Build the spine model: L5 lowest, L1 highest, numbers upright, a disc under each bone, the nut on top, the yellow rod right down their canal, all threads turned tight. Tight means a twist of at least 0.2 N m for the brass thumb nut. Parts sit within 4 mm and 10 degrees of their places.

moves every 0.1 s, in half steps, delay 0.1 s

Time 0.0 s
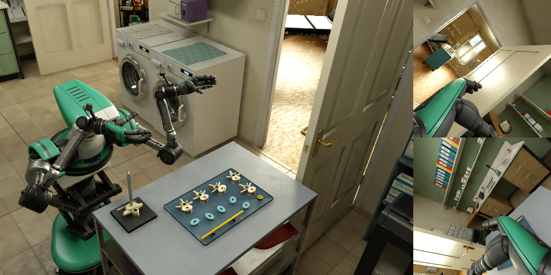C535 R440699548585491552552525418096t515488623i521606624m504606625r487607622l472604602e345753497 L502686618585488449452518414096t515512623i521394624m504394625r487393622l472396602e461782615

hold
R498496501 L498496501
R497486503e497490503 L497486503e488488489
R495476504499500498500e494478505 L495476504499500498500e479480481
R494466505e488470507 L492466506e474472485
R495464504e488464510 L495464504e471466490
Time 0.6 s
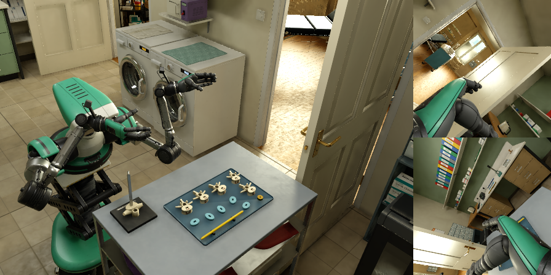C535 R439694548585491552552524418096t515488623i521606624m504606625r487607622l472604602e344749498 L501682618585487449452518414096t515512623i521394624m504394625r487393622l472396602e458778612

R497454503e485454513 L497454503e467458491
R498450501e485450513 L498450501e467452491
R498446501e487450513 L498448501e471450493
R500454500500500500500e487454513 L500454500500500500500e473456496
R500460500e486458511 L500460500e474462500
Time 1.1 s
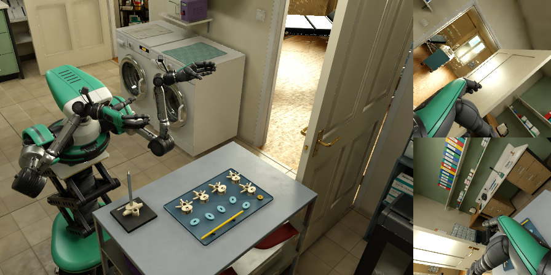C535 R439680549585491552553524418096t515488623i521606624m504606625r487607622l472604602e340735502 L501668619585487449452518414096t515512623i521394624m504394625r487393622l472396602e450764610

R500458500e486456511 L500458500e474460500
R500458500e486456511 L500460500e474460500
R500460500e486458511 L500460500e476462502
R500458500e488456510 L500458500e476458502
R500456500e489454512 L500456500e477456501
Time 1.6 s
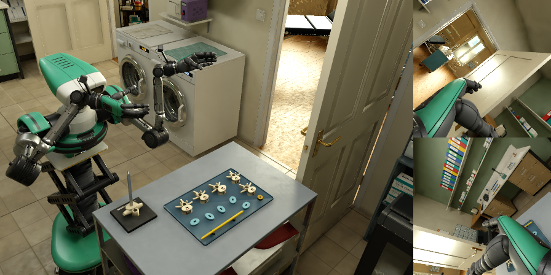C535 R439669549585490552553524418096t515488623i521606624m504606625r487607622l472604602e336723505 L501656619585486449452518414096t515512623i521394624m504394625r487393622l472396602e443753610

R500460500e488458510 L500460500e478460502
R502464499e488460510 L500464500e478462502
R500460497e490460510 L502460499e478460502
R499456498e490456510 L500458497e480456501
R500460500e490458510 L500460500e480458501
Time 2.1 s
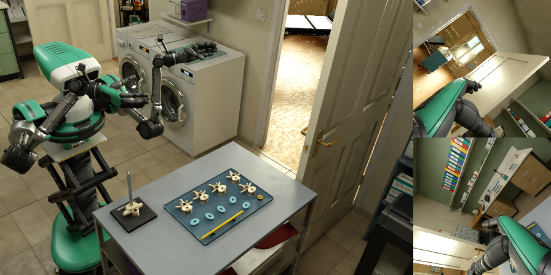C535 R439657549585490552553524418096t515488623i521606624m504606625r487607622l472604602e334712508 L501645619585487449452518414096t515512623i521394624m504394625r487393622l472396602e437741611

R502462499e492460509 L500462500e480458501
R502460499e493458511 L502460499e482456500
R500462500e492460509 L502462499e483458501
R500460500e495460509 L502462499e483458501
R502460499e495458509 L500460500e482456500
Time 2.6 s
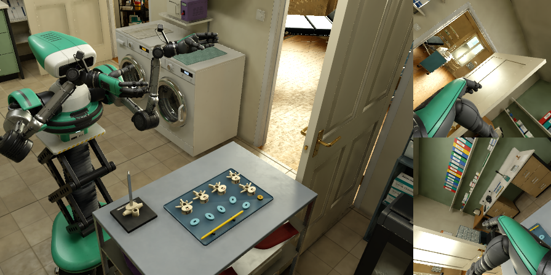C535 R439647548585490552553524418096t515488623i521606624m504606625r487607622l472604602e332701510 L501634619585487449452518414096t515512623i521394624m504394625r487393622l472396602e432730611

R502460499e494458508 L500460500e483456498
R500464500e495460507 L502462499e483458498
R502462499501500502500e496462508 L502462499501500502500e483456498
R502458499e496458508 L500460497e482452497
R502462499e495460507 L502462499e481456495
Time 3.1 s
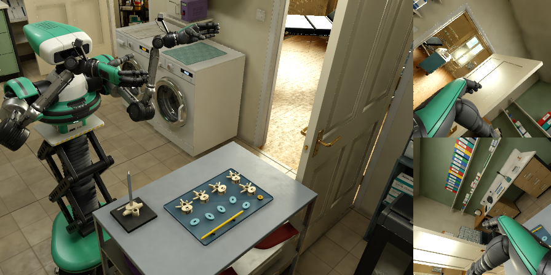C535 R440635548585491552552525419096t515488623i521606624m504606625r487607622l472604602e330689512 L502623618585487449452518414096t515512623i521394624m504394625r487393622l472396602e428717610

R502468499e494466505 L502468499e481462495
R500476497e495472504 L500476497e479470497
R500486497e497484503 L502484499e482478494
L502494499e488488492
hold
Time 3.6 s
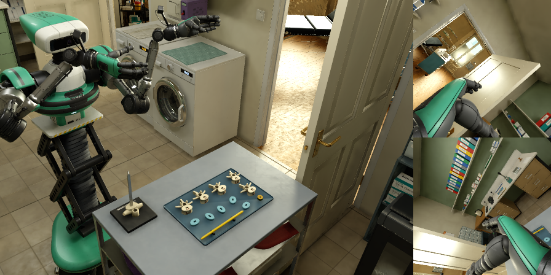C535 R440631548585491552552525418096t515488623i521606624m504606625r487607622l472604602e329684513 L502618618585487449451518414096t515512623i521394624m504394625r487393622l472396602e423710609

hold
hold
R500496503
hold
B499502496
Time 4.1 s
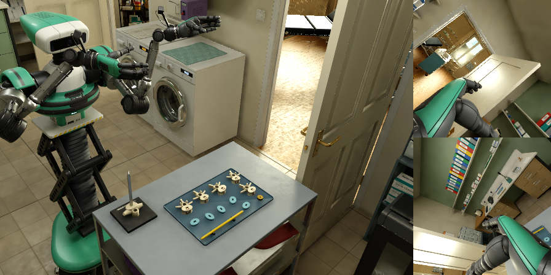C535 R440631548585491552552525418096t515488623i521606624m504606625r487607622l472604602e329684513 L502618618585487449451518414096t515512623i521394624m504394625r487393622l472396602e423710608

B498507487
B496514477
B494520467
B493526457
B492531448
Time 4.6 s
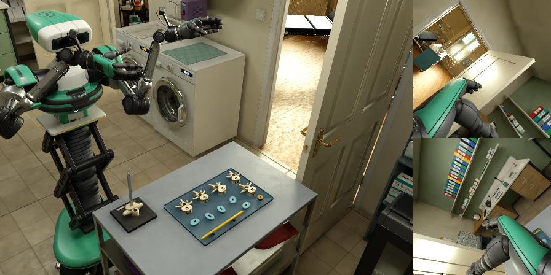C535 R435631545590491543544525414096t515488623i521606624m504606625r487607622l472604602e322684523 L504618609580487441443518420096t515512623i521394624m504394625r487393622l472396602e425710608

B490536440
B489540434
B489543428
B489545424
B489547422
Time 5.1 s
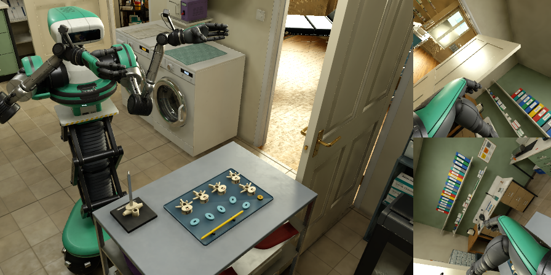C535 R424631543598491519520525405096t515488623i521606624m504606625r487607622l472604602e308684550 L506618587562487422425518437096t515512623i521394624m504394625r487393622l472396602e429710606

B489547421
B488547421
B488546424
B489544427
B490540432
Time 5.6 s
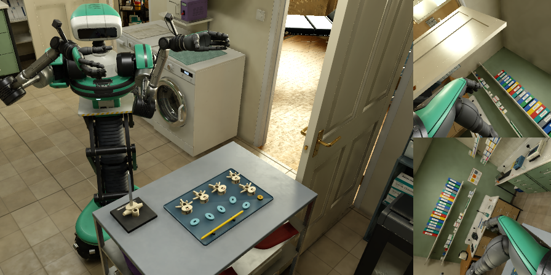C535 R410630544599491490492525403096t515488623i521606624m504606625r487607622l472604602e301684583 L502618562537487408410518461096t515512623i521394624m504394625r487393622l472396602e434710602

B490537439
B491532446
B493527454
B494521464
B495516474
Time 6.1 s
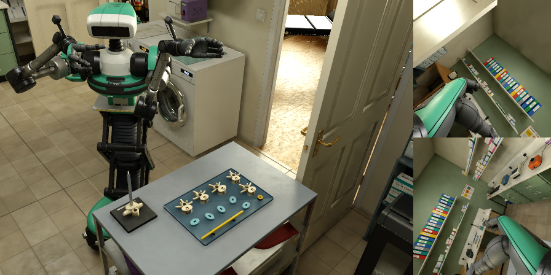C535 R402631546595491471474525407096t515488623i521606624m504606625r487607622l472604602e302684606 L496618546518487403404518479096t515512623i521394624m504394625r487393622l472396602e436710599

B497509485
hold
hold
hold
E512512
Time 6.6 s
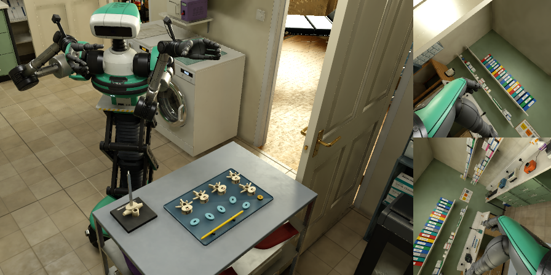C535 R400631546594491468471525408096t515488623i521606624m504606625r487607622l472604602e303684609 L494618543516487402403518482096t515512623i521394624m504394625r487393622l472396602e436710598

E539537
E572568
E598593
E608602
E597592
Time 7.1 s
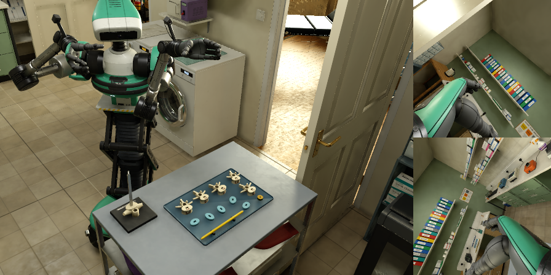C535 R401631546594491468471525407096t515488623i521606624m504606625r487607622l472604602e303683609 L494618544516487402403518482096t515512623i521394624m504394625r487393622l472396602e436710598

E567564
hold
hold
hold
hold
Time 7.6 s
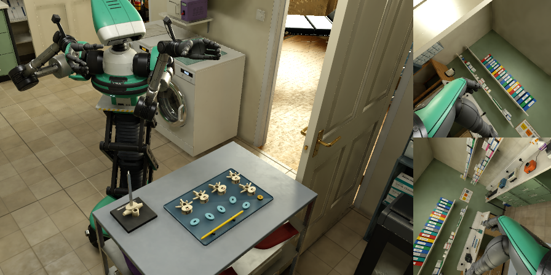C535 R400631546594491468471525407096t515488623i521606624m504606625r487607622l472604602e303683609 L494618543516487402403518482096t515512623i521394624m504394625r487393622l472396602e436710598

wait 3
Lm500503500
Li498500500m500520498r500513502l500503502
Li496500500m500547483r501546492l502524507
Li495500500m502555459r502561468l506556494
Lm502539454r502549450l507561465
Li498500500m502515468r502521458l504537454
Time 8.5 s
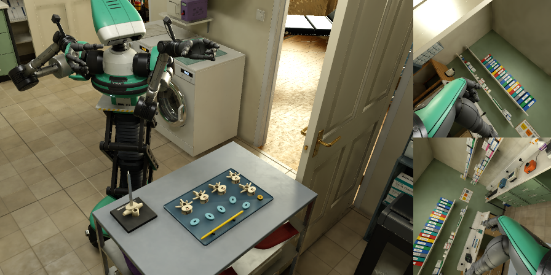C535 R400631546594491468471525407096t515488623i521606624m504606625r487607622l472604602e303683609 L494618544516487402403518482075t515512623i517395624m505450596r488450602l476440605e436710598

Ll501509465
Lm500500496l500500488
L500500500t500499500i500501500r500499495l501499495
L501522498506504502500t500494501i500507501e515516503
L502554497513508506500t500489501i500511501e536538508
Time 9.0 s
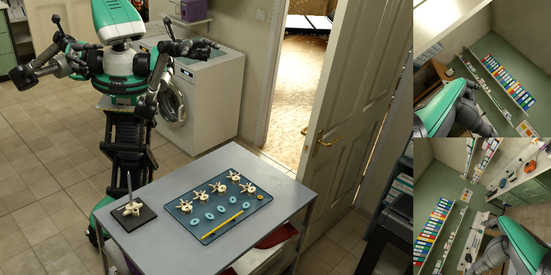C535 R400631546594491468471525407096t515488623i521606624m504606625r487607622l472604602e303683609 L494619543515488402403518483070t515511623i516396624m506456574r490460568l479462561e437711599

L505584493520512507500t500485501i500514501e560562515
L506608492527516507500t500487500i500514500e582576526
L507620490529518508500t500488500i500513500e597578539
L507620490530518506500t500491500i500507500e604572554
L505622489531520505500t500487500i500511500m500500499r500500498l500500499e590564560
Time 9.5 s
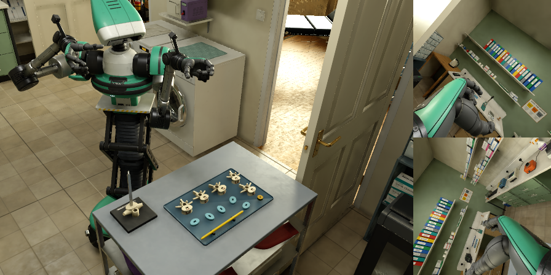C535 R401631546594491468471525407096t515488623i521606624m504606625r487607622l472604602e303683609 L495647541503510401401513498040t515492624i516417625m506456574r490460567l479461560e459731608

L504622491531520505500t500497500i500503500m501500500r500500499l500499500e550556557
L504622491530520502500t500497500i500502500l500500501e516552553
L504620488529520501500t500491499i500510499m500500499r500500499l500500499e505548552
L504622488529520501500t500501500i499500500m499500500r500500499l500501500e505544552
L506624487530520499500t500501500r500500501
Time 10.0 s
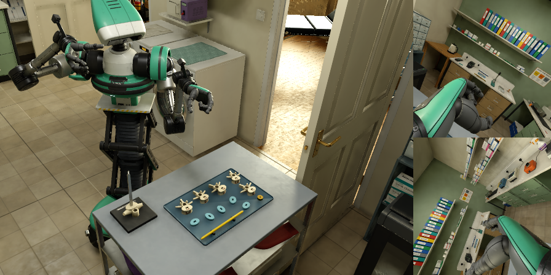C535 R400631546594491468471525407096t515488623i521606624m504606625r487607622l472604602e303684609 L495685537483539409403508522023t515480624i515428625m506456573r490460565l479461559e466745623

L506622487528520498500m500500501r500500501l500500501
L506622487527520497500i500498500
L504622488526520494500
L502620487526520494500
L503618485523520494500e520512538
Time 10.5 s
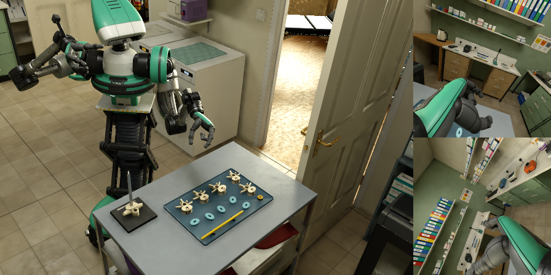C535 R401631546594491468471525407096t515488623i521606624m504606625r487607622l472604602e303684609 L496716535470559425408504540030t515484624i515422625m506456574r490460566l478461560e467753636

L506614485523520494500
L505612482523520492500
L504608481521520491500
L502606480520518489500
L502604480518518488500
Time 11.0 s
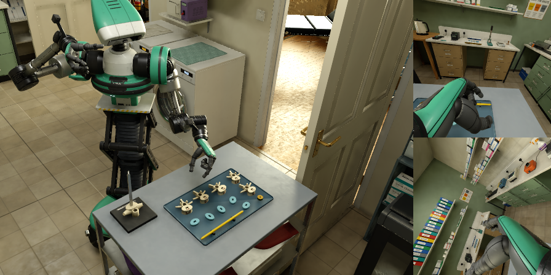C535 R401631546594491468471525407096t515488623i521606624m504606625r487607622l472604602e303683609 L497748530463576446418500557030t515484624i515422625m506456574r490460566l478461560e472754642

L503606478518518485500
L503606478517518483500
L502600480516518484500
L501594481516518484500
L501574484512514486500
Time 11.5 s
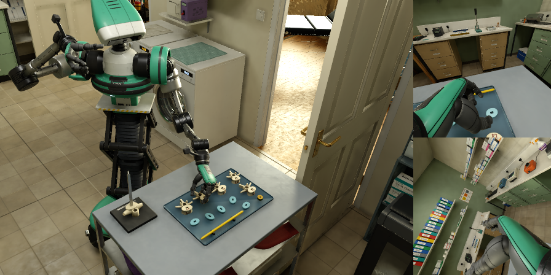C535 R401631546594491468471525407096t515488623i521606624m504606625r487607622l472604602e303683609 L497780525467589468430500572030t515484624i515422625m506456574r490460566l478461560e475751639

L501550488507508490500
L499524494
hold
L500500500500500500500
hold
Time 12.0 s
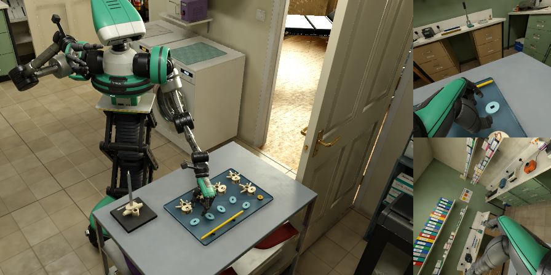C535 R401631546594491468471525407096t515488623i521606624m504606625r487607622l472604602e303683609 L498787523470591473433500574030t515484624i515422625m506456574r490460566l478461560e475751638

hold
L498506496
L494514491500498500500
L491528481500496500500
L488542475501494498500
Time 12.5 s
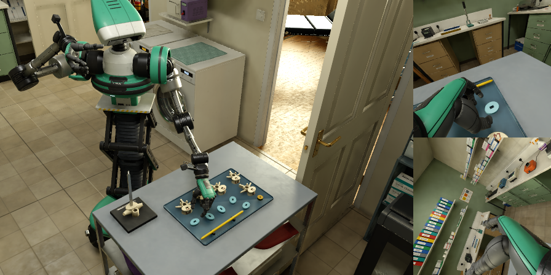C535 R401631546594491468471525407096t515488623i521606624m504606625r487607622l472604602e303684609 L497789522470591472433500574030t515484624i515422625m506456574r490460566l478461560e474750635

L491544481
L495536489
L498526496
L500516500
L500508503500498500500
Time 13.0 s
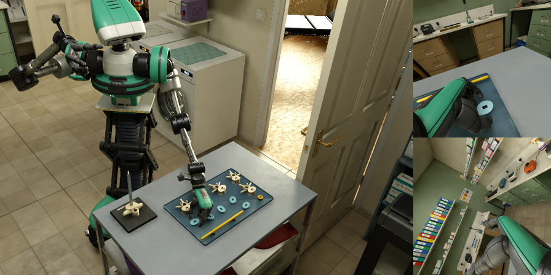C535 R401631546594491468471525407096t515488623i521606624m504606625r487607622l472604602e303683609 L495799518471592472431500572030t515484624i515422625m506456574r490460566l478461560e472749632

hold
L500506500
L500506500500500500500
Lt499500500
hold
L499502502
L499500502
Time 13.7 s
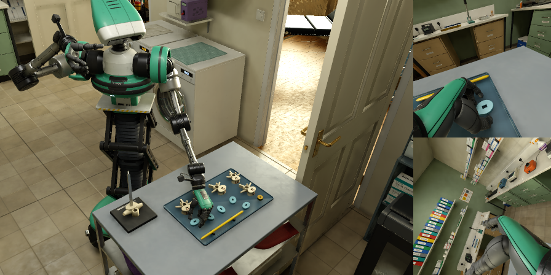C535 R400631546594491468471525407096t515488623i521606624m504606625r487607622l472604602e303684609 L495799518471591472430500572030t515484624i515422625m506456574r490460566l478461560e472749632

L500498500
hold
Lt499501501
Lt500501500
Lt500499500i500501500
Lt500495500i500505500
hold
Lt500495500i500505500
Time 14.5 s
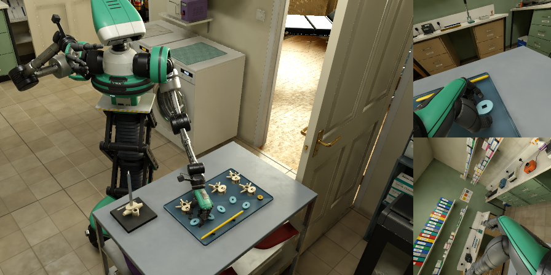C535 R401631546594491468471525407096t515488623i521606624m504606625r487607622l472604602e303683609 L495799518471591472430500572025t515481625i515426625m506456574r490460566l478461560e472749632

Lt500495500i500504500
Lt500495500i500504500
Lt500496500i500504500
Lt500495500i500504500
Lt500499500i500501500
Lt500493498i500506498m500500499r500500499l501500499
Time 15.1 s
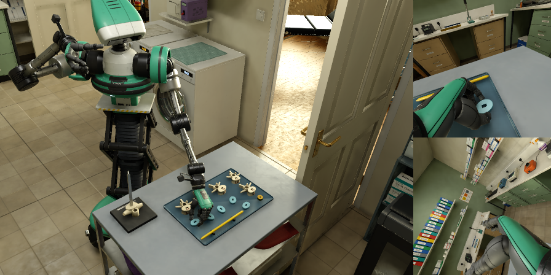C535 R401631546594491468471525407096t515488623i521606624m504606625r487607622l472604602e303684609 L495799518471591472430500572017t515475625i515430625m506456574r490460566l478461560e472749632

Lt500488497i501512497m500500497r500500497l501500497
Lt501484496i502515496
Lm500500497r500500497l501500497
L500488500t501484496i502515496m500500497r500500497l501499497
L500472500m500500497
L493450503t501484496i502516496m500500497r500500497l500500498
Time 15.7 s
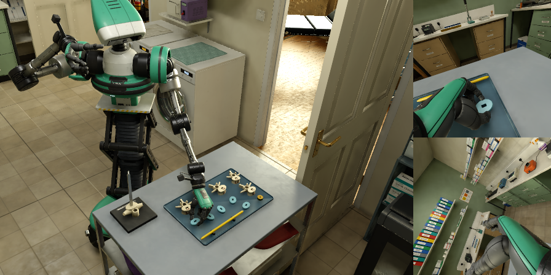C535 R401631546594491468471525407096t515488623i521606624m504606625r487607622l472604602e303684609 L495796518471591472430500572015t515474624i515432625m506456569r490460561l479460555e472749632

L484432506m500500497r500500497l500500498
L463428511t502483495m500500497l500500498
L441432515m500500497r500499498l500499498
L427436517502502501500m500500497r500499498
L423438519
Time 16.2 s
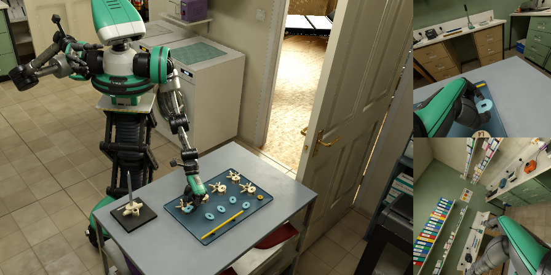C535 R401631546594491468471525407096t515488623i521606624m504606625r487607622l472604602e303684609 L484778521471591472430500572015t515473624i515431625m506456564r490459558l479460552e468752636

L420438520
L422436521i502517495m500499499r499499499l500499499e488504504
L420436520502502501500e507498500
L423438519e500496493
L423438519r500498499e490496486
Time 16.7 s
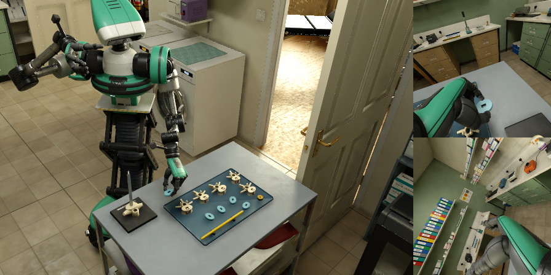C535 R401631546594491468471525407096t515488623i521606624m504606625r487607622l472604602e303683609 L463761527471591472431500572015t515474624i515432625m506455563r490458556l478458551e465753636

L420436520502502501500e497492480
L420438520e496488475
L421438518e491486471
L423438519500504500500e497480466
L429440518e491480464
